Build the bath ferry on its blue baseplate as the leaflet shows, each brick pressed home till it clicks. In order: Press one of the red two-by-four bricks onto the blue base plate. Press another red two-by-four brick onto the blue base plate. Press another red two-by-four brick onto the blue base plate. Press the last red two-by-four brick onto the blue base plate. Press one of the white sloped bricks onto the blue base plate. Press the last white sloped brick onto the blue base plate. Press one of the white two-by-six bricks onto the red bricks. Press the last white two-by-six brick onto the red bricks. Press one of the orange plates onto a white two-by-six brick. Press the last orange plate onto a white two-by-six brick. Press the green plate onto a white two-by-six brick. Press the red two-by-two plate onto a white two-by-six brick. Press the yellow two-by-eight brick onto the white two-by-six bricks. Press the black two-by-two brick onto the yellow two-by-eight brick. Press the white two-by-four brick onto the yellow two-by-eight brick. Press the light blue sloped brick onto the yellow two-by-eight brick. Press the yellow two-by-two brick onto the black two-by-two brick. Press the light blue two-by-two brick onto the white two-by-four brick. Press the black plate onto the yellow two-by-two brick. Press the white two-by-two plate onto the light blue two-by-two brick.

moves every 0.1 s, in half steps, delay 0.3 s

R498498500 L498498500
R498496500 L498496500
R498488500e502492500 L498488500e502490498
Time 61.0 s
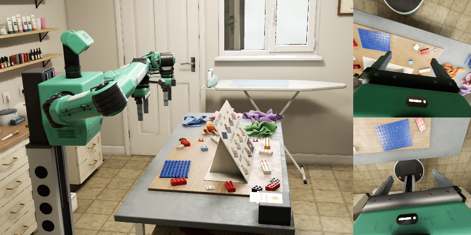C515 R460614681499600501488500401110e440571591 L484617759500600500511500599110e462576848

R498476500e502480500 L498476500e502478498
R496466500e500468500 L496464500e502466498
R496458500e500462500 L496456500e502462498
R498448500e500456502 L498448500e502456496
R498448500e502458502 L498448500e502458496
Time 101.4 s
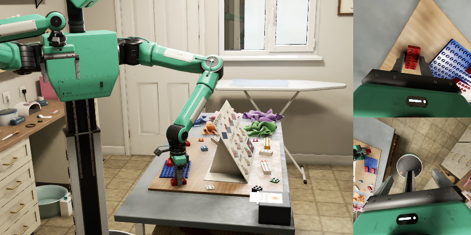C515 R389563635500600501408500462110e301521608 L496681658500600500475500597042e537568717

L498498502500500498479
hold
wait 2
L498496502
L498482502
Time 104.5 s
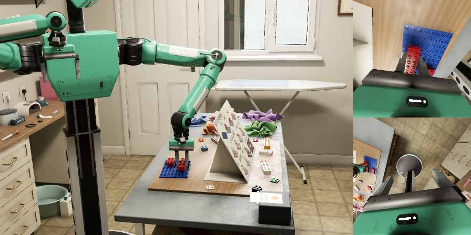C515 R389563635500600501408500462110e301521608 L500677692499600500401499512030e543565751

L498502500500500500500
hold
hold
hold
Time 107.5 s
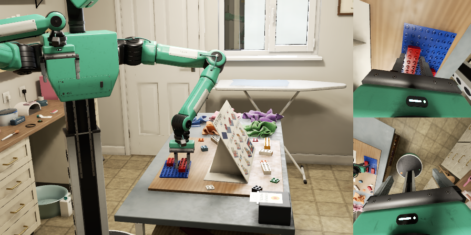C515 R389563635500600501408500462110e301521608 L501680693499600499401499511042e543566751

L501442558502492500500
L502456596504488500500
L505472624506484499500
L506486636508482499500
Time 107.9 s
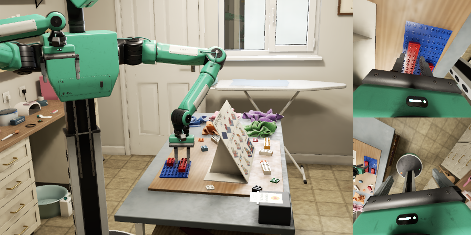C515 R389563635500600501408500462110e301521608 L501672695500600501401500510042e543562756

L506492638508480499500
L506494636508480501500
L506496636510480501500e449456607
L504496636510480501500e444450595
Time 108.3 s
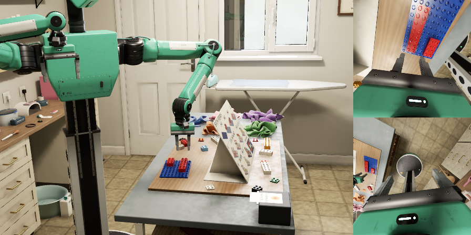C515 R389563635500600501408500462110e301521608 L502665719500600504400500499042e539554780

L504496636508480501500e445440579
L506496638508480501500
L506504632508482501500
L505514624506484501500
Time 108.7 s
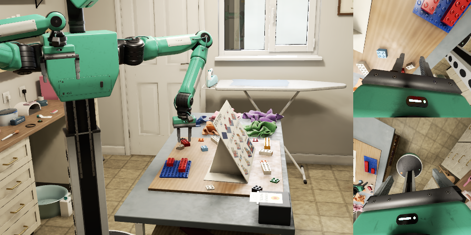C515 R389563635500600501408500462110e301521608 L504665748498599510401500484042e528544803

L505528598504488502500
L503542562504492500500e515512485
L500540528e533518467
L499524508502498500500e528512471
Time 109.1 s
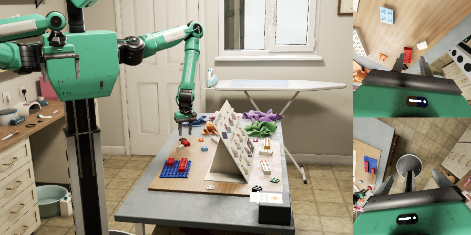C515 R389563635500600501408500462110e301521608 L505666776495599515404500471042e517532815

L496508502e515506483
L496502500
hold
hold
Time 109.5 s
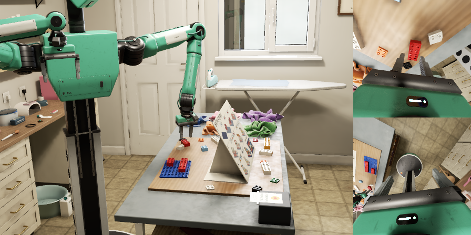C515 R390563635500600501408500462110e301521608 L506673784494598516406500467042e521534810

hold
L496504498
L492512499e517510482
L492524501500498500500e527520467
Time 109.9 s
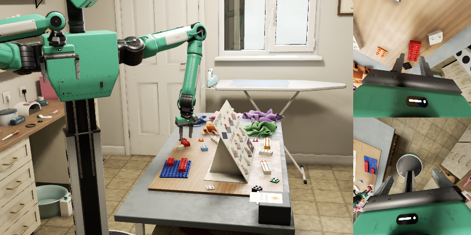C515 R389563635500600501408500462110e301521608 L506674784494598517406500467042e522535809

L494530501e533524459
L496526500e523522470
L496516500e514516481
L496508500e509506489
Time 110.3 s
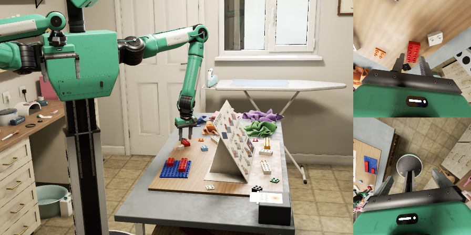C515 R389563635500600501408500462110e301521608 L505677784494598517406500466042e525537806

hold
hold
hold
L498498502500500500479
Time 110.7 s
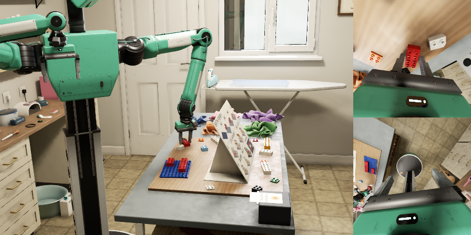C515 R389563635500600501408500462110e301521608 L505681784494598517406500466042e529541801

hold
hold
L498498500
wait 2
L498496500
